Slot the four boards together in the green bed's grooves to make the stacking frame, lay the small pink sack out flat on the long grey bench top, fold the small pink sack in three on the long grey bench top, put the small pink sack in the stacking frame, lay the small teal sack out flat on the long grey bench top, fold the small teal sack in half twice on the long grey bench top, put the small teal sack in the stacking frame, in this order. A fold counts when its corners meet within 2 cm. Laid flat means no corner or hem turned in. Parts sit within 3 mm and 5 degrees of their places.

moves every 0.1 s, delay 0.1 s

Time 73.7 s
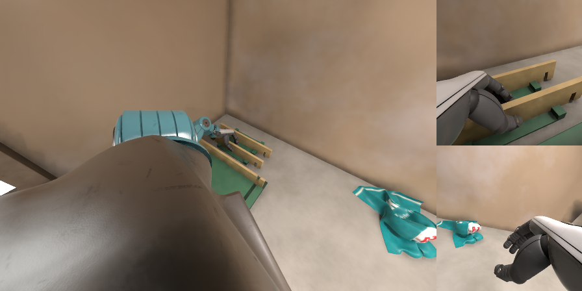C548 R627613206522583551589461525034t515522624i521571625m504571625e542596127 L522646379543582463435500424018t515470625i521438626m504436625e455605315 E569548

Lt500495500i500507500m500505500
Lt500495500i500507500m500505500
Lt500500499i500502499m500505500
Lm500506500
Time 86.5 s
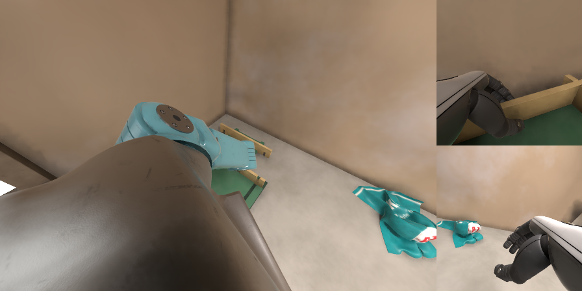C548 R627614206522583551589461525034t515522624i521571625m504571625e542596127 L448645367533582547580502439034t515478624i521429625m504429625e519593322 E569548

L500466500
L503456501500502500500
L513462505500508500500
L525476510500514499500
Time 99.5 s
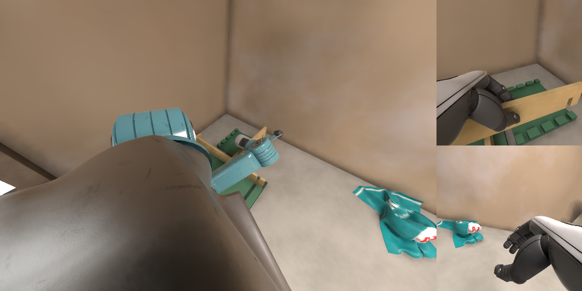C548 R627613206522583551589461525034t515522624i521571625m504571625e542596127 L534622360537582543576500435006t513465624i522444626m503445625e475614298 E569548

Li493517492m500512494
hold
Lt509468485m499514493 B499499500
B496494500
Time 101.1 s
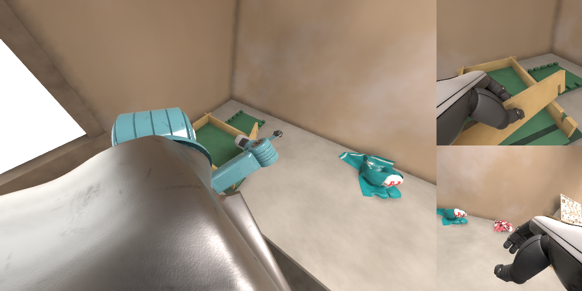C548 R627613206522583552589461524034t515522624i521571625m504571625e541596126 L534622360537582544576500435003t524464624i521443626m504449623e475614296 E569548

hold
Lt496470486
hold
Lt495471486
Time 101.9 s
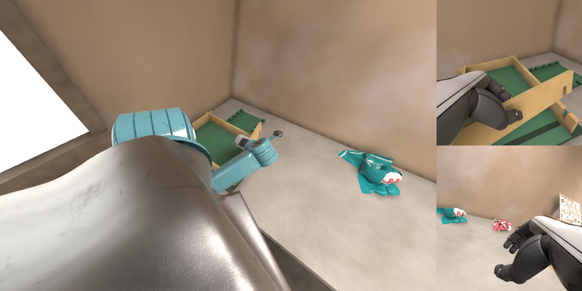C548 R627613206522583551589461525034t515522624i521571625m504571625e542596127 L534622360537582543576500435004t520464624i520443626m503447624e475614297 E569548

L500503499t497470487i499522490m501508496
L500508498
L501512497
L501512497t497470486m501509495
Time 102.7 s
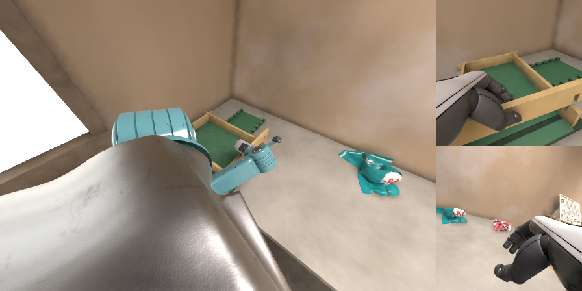C548 R627613206522583551589461525034t515522624i521571625m504571625e542596127 L534628358537582543576500435006t516466625i522445625m503444625e473614295 E569548

hold
hold
L501499500499498501500
L503500500498496502500t503468486i494516492
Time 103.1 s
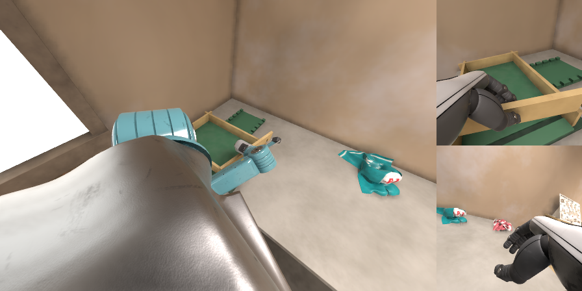C548 R627613206522583551589461525034t515522624i521571625m504571625e542596127 L534628358537582543576500435006t513466624i526448625m506443626e473614295 E569548

L503503501498496502500
L502507501499496501500t507468486m499514492
L500510500
L500511500t509469486
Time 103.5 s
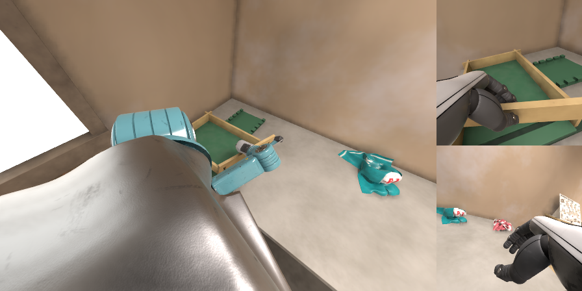C548 R627613206522583551589461525034t515522624i521571625m504571625e542596127 L535630359532584543580500440005t510465624i524448625m506442626e477615295 E569548

L500511500
L500510500
L500507500t510469486i495516492m499515492
L499504500
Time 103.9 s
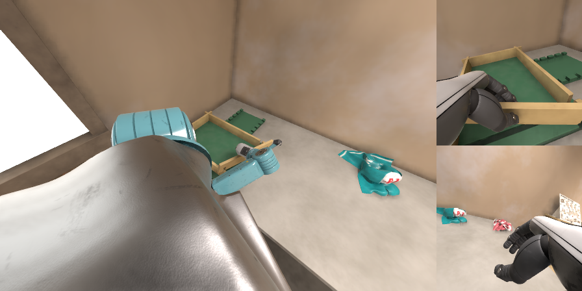C548 R627613206522583551589461525034t515522624i521571625m504571625e542596127 L535634359532584543580500440005t511465624i524448625m506442626e477615293 E569548

L499502500t512469486m500516492
Le498500503
hold
hold
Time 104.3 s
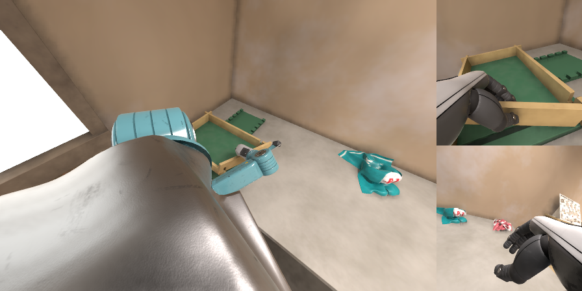C548 R627613206522583551589461525034t515522624i521571625m504571625e542596127 L535636359532584543580500440006t511465624i523447625m505442625e476615294 E569548

Lt513469486
hold
hold
L500499501
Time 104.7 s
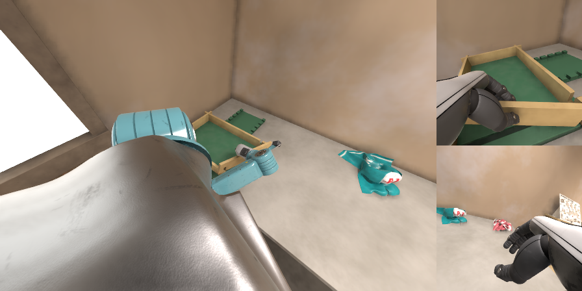C548 R627613206522583551589461525034t515522624i521571625m504571625e542596127 L535636359532584543580500440006t512465624i523447625m505442625e476615294 E569548

Lt514468485i496518491
hold
hold
L500496500
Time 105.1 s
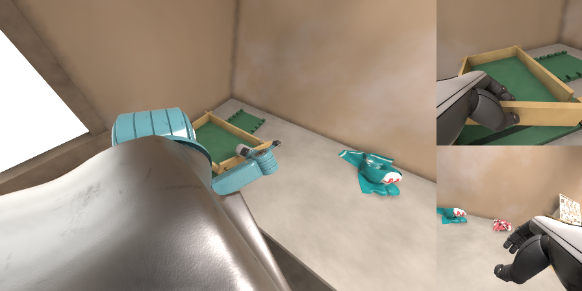C548 R627613206522583551589461525034t515522624i521571625m504571625e542596127 L535635359532584543580500440006t512465624i523447625m505442625e476615294 E569548

L500491500
L500483500t515468485
L500478500
L500476500
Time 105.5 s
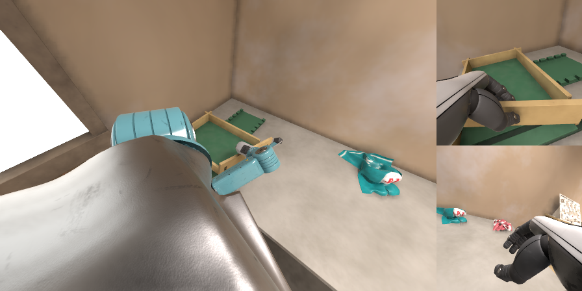C548 R627613206522583551589461525034t515522624i521571625m504571625e542596127 L535630359532584543580500440006t513465624i523447625m505442626e477615295 E569548

L500477500
L499482500502495498500
L500489499504491496500e509499501
L501498498505488495500i497522489m500506496
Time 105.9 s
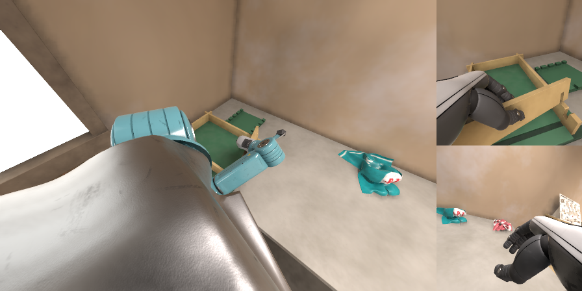C548 R627613206522583551589461525034t515522624i521571625m504571625e542596127 L535623359532583545582500442004t523466625i523445626m505449623e481614296 E569548

L501505499505487494500t500468485m500503498
L501508499505488494500t497470486
L501506499505490495500t494472487i499522489
L501504498503493497500
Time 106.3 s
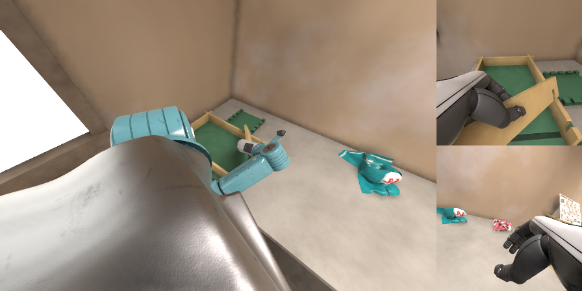C548 R627613206522583551589461525034t515522624i521571625m504571625e542596127 L535624359529576557591496459000t528462623i520443626m505452621e484615293 E569548

L500503499501496498500t492473487m499501499
hold
Lt491473488i499524489
Lm500504499
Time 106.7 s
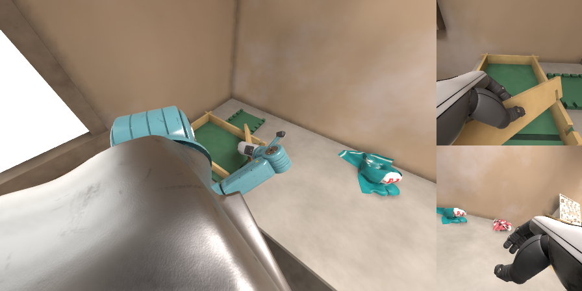C548 R627613206522583551589461525034t515522624i521571625m504571625e542596127 L535625359528574560593494464001t526462623i520442626m504450622e485615291 E569548

hold
Lt491473487m501506497
hold
hold
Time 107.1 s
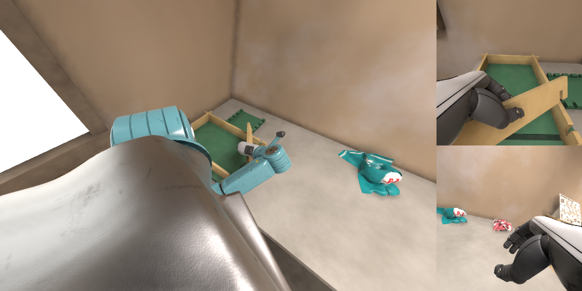C548 R627613206522583551589461525034t515522624i521571625m504571625e542596127 L535625359528575560593494463002t524463624i521442626m504448623e485615291 E569548

L503500498501502501500t491472487
L508500496503506503500
L513500494504511505500
L518501492505515506500t492472487i499523489
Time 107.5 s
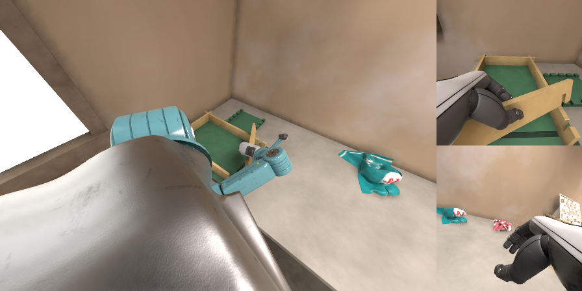C548 R627613206522583551589461525034t515522624i521571625m504571625e542596127 L538625357530574561591498458004t521464624i521443626m504447623e485615291 E569548

L520501491505516507500
L520500491505516507500
L520500491505517507500t493471487i499522490e492499509
L520501491506517507500e492499511
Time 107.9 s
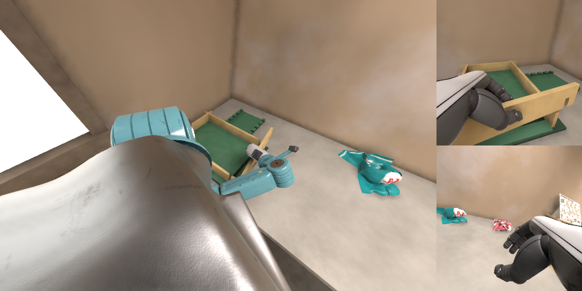C548 R627613206522583551589461525034t515522624i521571625m504571625e542596127 L546625354536573558578511438005t519465624i520444626m504445624e482615293 E569548

L520501491506517507500
L521500491505517507500
L521500491505517507500t499469486i497518491m501512494
L520501491505517507500e496497516
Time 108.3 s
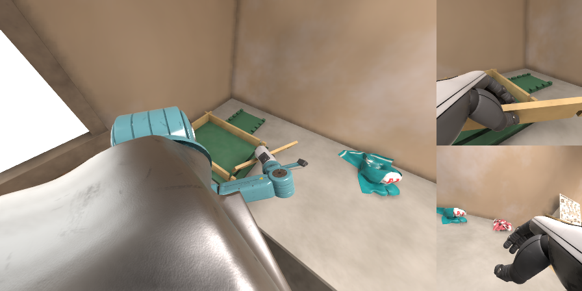C548 R627613206522583551589461525034t515522624i521571625m504571625e542596127 L554626350542572555561522424006t511466624i522447625m504443625e480614297 E569548

L519503491505517507500t506469486i497515492m500515493e496497518
L518506492505516506500e496497515
L515512493503513504500t512470487i496512494
L511517494502510502500t514470487m502518491
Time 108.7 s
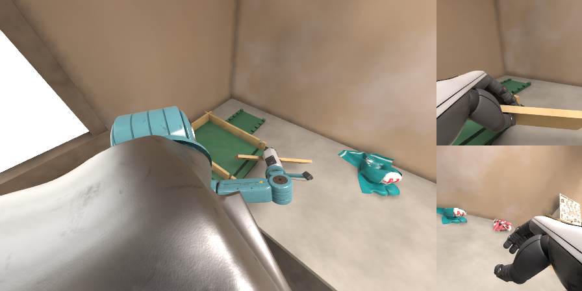C548 R627613206522583551589461525034t515522624i521571625m504571625e542596127 L564628346548573549536535414004t505465623i523451623m503441626e478613303 E569548

L508520495501508501500
L505521496500507500500t516469487i501512494m501515492
L504520496500506500500t517468487i502511495m498511495
L503518497500505500500
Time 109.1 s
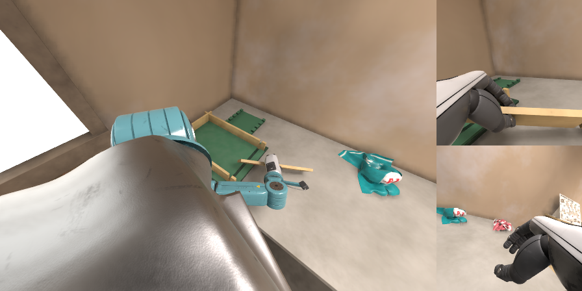C548 R627613206522583551589461525034t515522624i521571625m504571625e542596127 L567636344552573545526536410004t504466623i518449624m506444625e476613304 E569548

L503514498500504500500t518468486m500512493
L502511498500503500500i501515493
L502508498500502500500
L501505499i501518492
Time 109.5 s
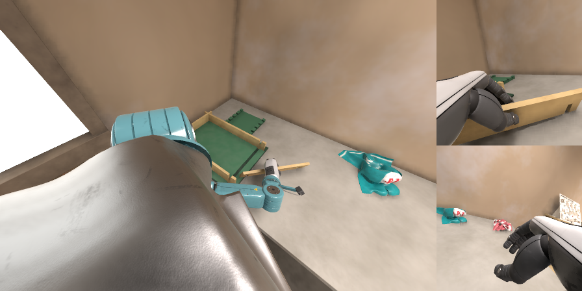C548 R627613206522583551589461525034t515522624i521571625m504571625e542596127 L568642342554573542521537409006t512465624i518444625m505445625e475613304 E569548

hold
Lt504470486i502520491m500509495
hold
Lt498471487i501522490m500506497
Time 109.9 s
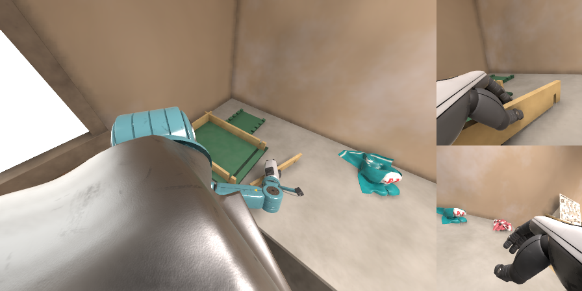C548 R627613206522583551589461525034t515522624i521571625m504571625e542596127 L568643342554573542521536409004t523465624i523443626m504448622e475613304 E569548

Li493523488
L499501501498500498500
L498502502496500496500i496522490m501509496e495498505
L497503502495500495500t498469486i497521490
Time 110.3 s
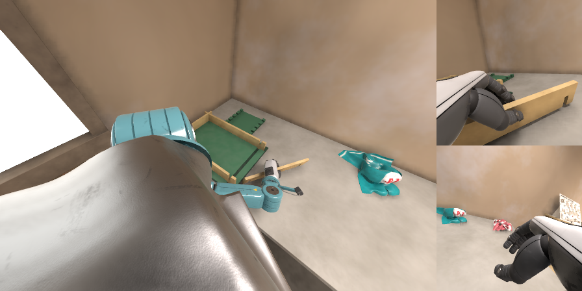C548 R627613206522583551589461525034t515522624i521571625m504571625e542596127 L568643342555573541521535409005t520466624i522445625m504447623e475613304 E569548

L497504502496500494500
L498505502497500496500
L499504501
L500503500
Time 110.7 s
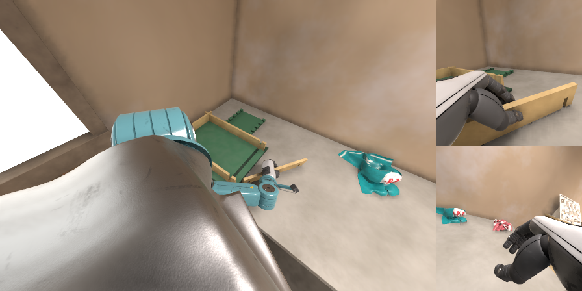C548 R627614206522583551589461525034t515522624i521571625m504571625e542596127 L568645343560571536523528407005t519466624i522444626m505446624e472612305 E569548

L500502499
Lt498469486
hold
L500501500
hold
Lt497469487m500508496
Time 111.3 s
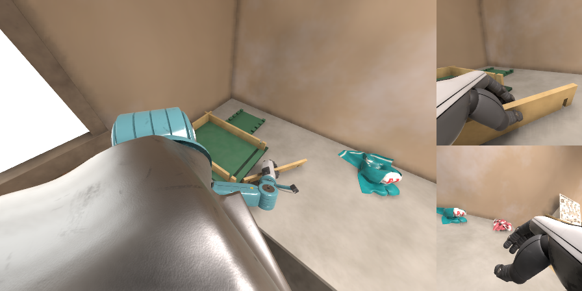C548 R627614206522583551589461525034t515522624i521571625m504571625e542596127 L568646343560571536523528407005t519466624i522444626m505446624e472612305 E569548

L499501501498500499500
L499501502496500498500
L499501504492500497500
L498501505490500497500t496469486m501509495
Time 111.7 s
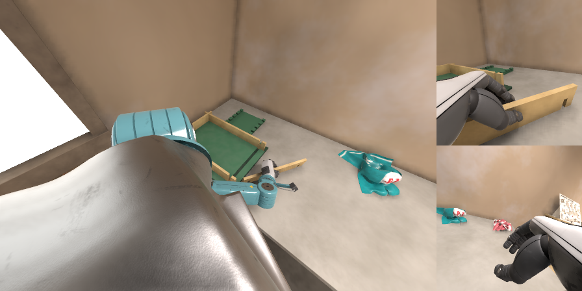C548 R627614206522583551589461525034t515522624i521571625m504571625e542596127 L568646344562571533524524406005t519465625i522444626m504446624e472612306 E569548

L498501504492500498500
L499501503494500498500t497476491i498516493m500507497
Lt498492498i499506498m500502499
Lt500501500i500499500m499500500
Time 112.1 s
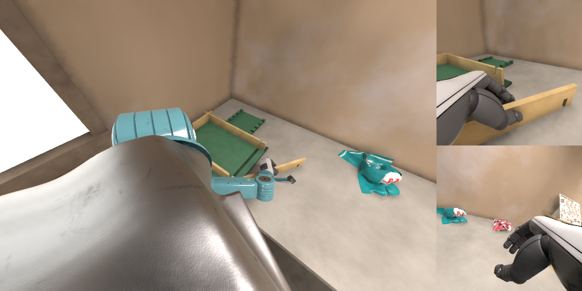C548 R627614206522583551589461525034t515522624i521571625m504571625e542596127 L567646345564572526524513404005t519466625i522444626m505446624e470612307 E569548

Lt500501500m500499500
Lt500501500i500498500m500498500
Lt500502500i500498500m500498500
Lt499505499i500493499m500494500
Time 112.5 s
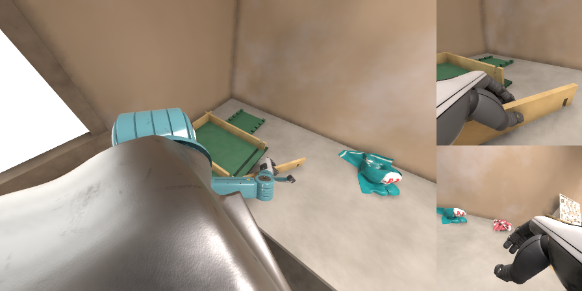C548 R627614206522583551589461525034t515522624i521571625m504571625e542596127 L567646345564572525524512404010t519468625i522442626m504444624e470612307 E569548

Lt497510499i500488499m500488500
Li499489500m500488501
Lt497505500m500491501
hold
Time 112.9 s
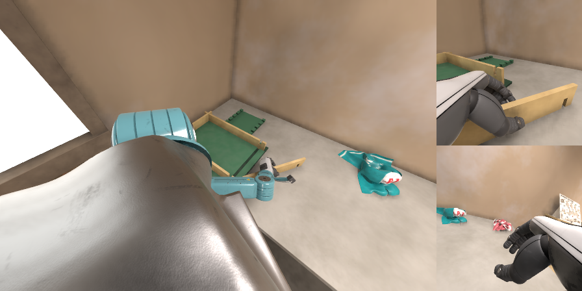C548 R627613206522583551589461525034t515522624i521571625m504571625e542596127 L567646345564572525524512404030t517477624i522431625m504432625e470612307 E569548

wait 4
L500499500
hold
L500500500498499502500
L500501501496498503500
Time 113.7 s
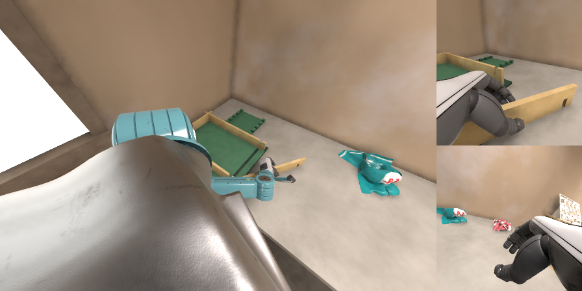C548 R627613206522583551589461525034t515522624i521571625m504571625e542596127 L567646345564572525524512404032t515477625i521430626m504430625e470612307 E569548

L501501501493496505500
L501502501490495507500
L501502500490495507500
L501501500493497505500e510500503
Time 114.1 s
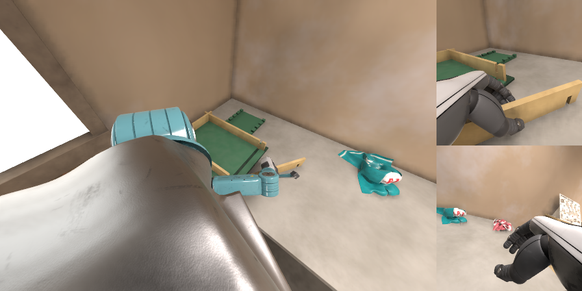C548 R627613206522583551589461525034t515522624i521571625m504571625e542596127 L567647345559578522528506404032t515477625i521430626m504430625e474612306 E569548

hold
hold
hold
Lt500496500i500504500m500502500
Lt500494500i500506500m500505500
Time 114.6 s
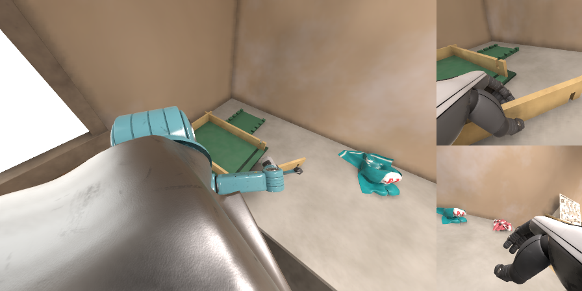C548 R627613206522583551589461525034t515522624i521571625m504571625e542596127 L567647345554583517531500405032t515477625i521430626m504430625e477612307 E569548

Lt500494500i500506500
Lt500495500i500506500m500505500
Lt500495500i500506500m500505500
Lt500496500i500506500m500505500
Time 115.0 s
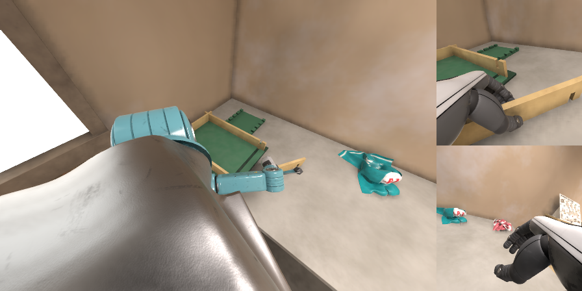C548 R627613206522583551589461525034t515522624i521571625m504571625e542596127 L567647345554583518531500405021t516471625i521436626m504435625e477612307 E569548

Lt500495500i500507500m500505500
Lt500495500i500507500m500505500
Lt499495500i500507500m500505500
Lt500500499i500502499m500505500
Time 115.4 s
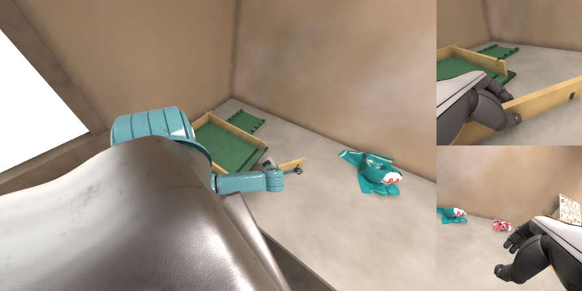C548 R627613206522583551589461525034t515522624i521571625m504571625e542596127 L567647345554583518531500405010t516467625i521443626m504441625e477612307 E569548

Lt500500499m500505500
Lt501487496i499510496m500502498
L500500500t502476492i499516494m500504497
Lt503469488i498520492m500506495
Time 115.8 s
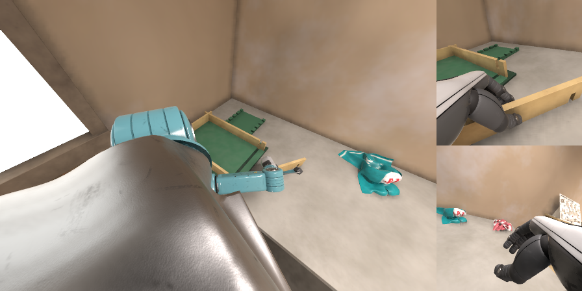C548 R627613206522583551589461525034t515522624i521571625m504571625e542596127 L567647345554583518531500405008t515468625i521445626m504445626e477612307 E569548

Lm500508496
hold
Lm501507497
Lm501506497
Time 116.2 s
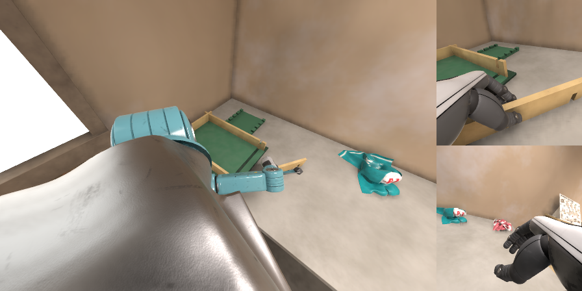C548 R627613206522583551589461525034t515522624i521571625m504571625e542596127 L567647345553583518531500405006t516467625i526447626m504445624e477612307 E569548

hold
L500499500500500500500
L500494500
L501487500
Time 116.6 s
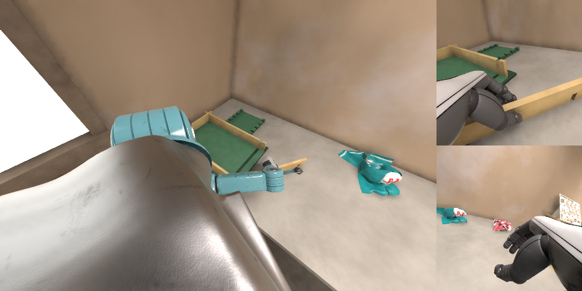C548 R627613206522583551589461525034t515522624i521571625m504571625e542596127 L567647345553583518532500405006t516467625i526447626m505445624e477612307 E569548

L502477499
L502469498
L502465497i493519491e508499505
L502465498500500500500e510498506
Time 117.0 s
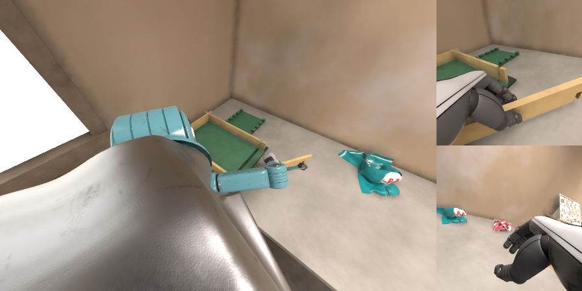C548 R627613206522583551589461525034t515522624i521571625m504571625e542596127 L568638344553583518532500405006t516467625i526447626m505444625e478612307 E569548

L496469501500496500500e508499504
L487475505500493500500t506471488m500509496
L479486508500490500500
L474495511500488500500
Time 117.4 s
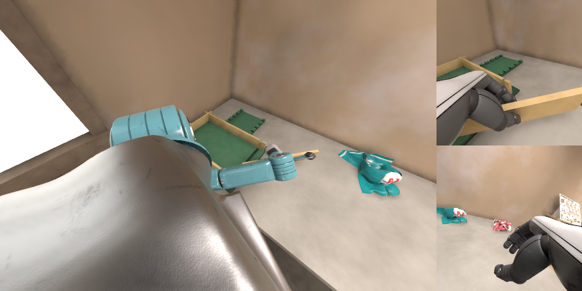C548 R627613206522583551589461525034t515522624i521571625m504571625e542596127 L566626344553583520535500406006t514467625i524448626m505443625e481611309 E569548

L472500512500486500500
L472500512500486500500t507471488
L473500511500487500500e494503488
L473500512500487500500e495504485
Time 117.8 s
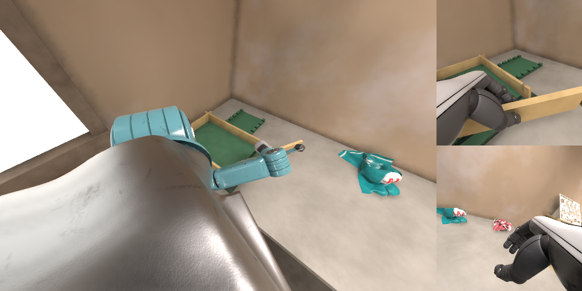C548 R627613206522583551589461525034t515522624i521571625m504571625e542596127 L554624350548583530553500415006t514467625i524447626m504443625e477612307 E569548

L472500512500486501500
L472500512500486501500
L475500511501487500500
L478501510501489500500
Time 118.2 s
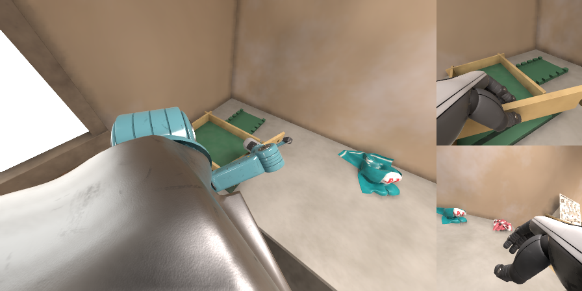C548 R627613206522583551589461525034t515522624i521571625m504571625e542596127 L542624356541583538569500427006t515467625i524447626m504443625e475613303 E569548

L486503506500493500500
L494505503t507470488i495520491
L498504501
L500503500
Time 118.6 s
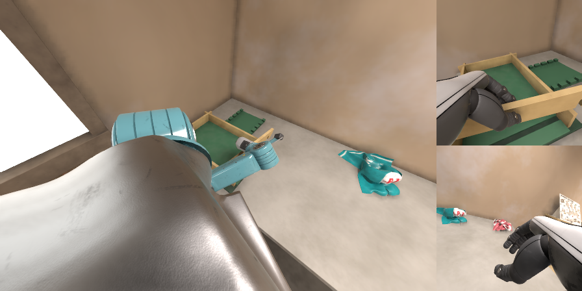C548 R627613206522583551589461525034t515522624i521571625m504571625e542596127 L535625359537583543576500435006t515467625i524447626m504443625e473613301 E569548

hold
hold
L500499500
hold
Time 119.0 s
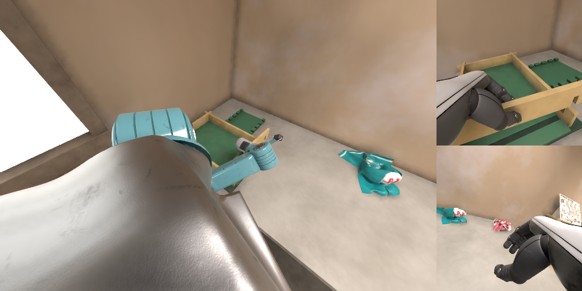C548 R627613206522583551589461525034t515522624i521571625m504571625e542596127 L535626359537583543576500435006t516466625i522445627m504444625e473613301 E569548

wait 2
L500501500500499500500
L500502500501498501500
L500503499502497501500
L500503499502496501500
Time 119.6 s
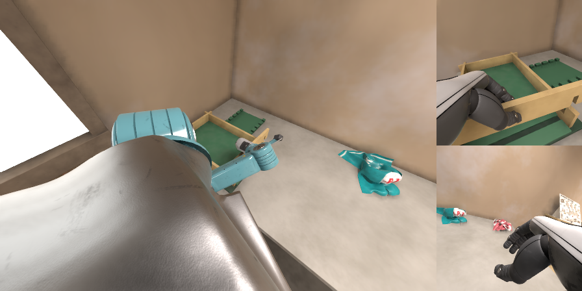C548 R627613206522583551589461525034t515522624i521571625m504571625e542596127 L535627359536583544577500436006t516466625i522445627m504444625e473613301 E569548

L500505499501497501500
L500506499501498501500
L500507499
L500507500
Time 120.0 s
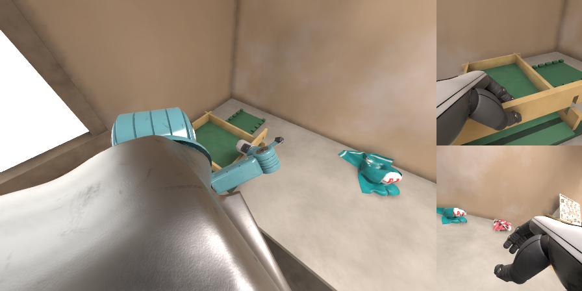C548 R627613206522583551589461525034t515522624i521571625m504571625e542596127 L535628359533582547579503439006t516466625i522445627m504444625e474614300 E569548

L500505500500499500500e499499502
hold
hold
L500500500
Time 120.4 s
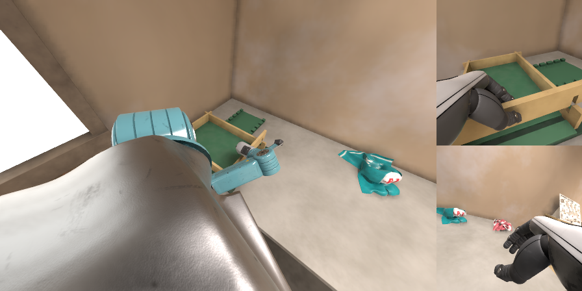C548 R627613206522583551589461525034t515522624i521571625m504571625e542596127 L535631359532582548580503440006t516466625i522445627m504444625e474614300 E569548

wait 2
L500501500
L500503500
L500506500500501500500
L500508500
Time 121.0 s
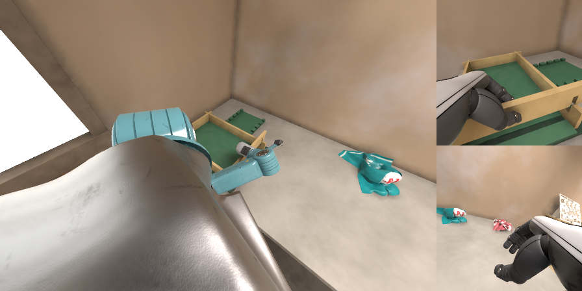C548 R627613206522583551589461525034t515522624i521571625m504571625e542596127 L535632359532582548580503440006t516466625i522445627m504444625e474614300 E569548

L499508500
L500507500501501500500
L500506500
hold
